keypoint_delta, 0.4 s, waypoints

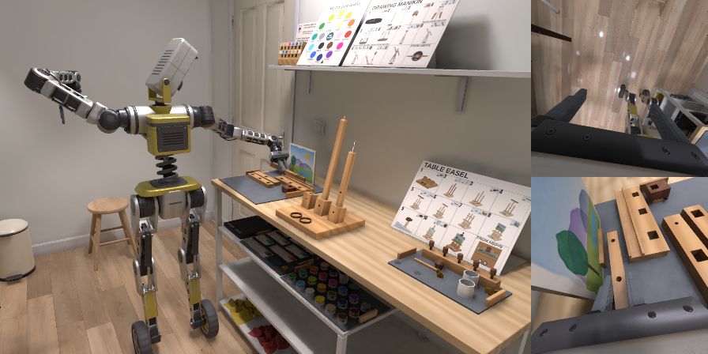R 131 569 2022, 38 67 -63, -86 0 -52, 22. L -926 283 1802, 0 100 0, 84 0 53, 110. Base. Camera 612, 1 29 96, 100 -3 0

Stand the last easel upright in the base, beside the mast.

R482429443412527487443526523 L500500500
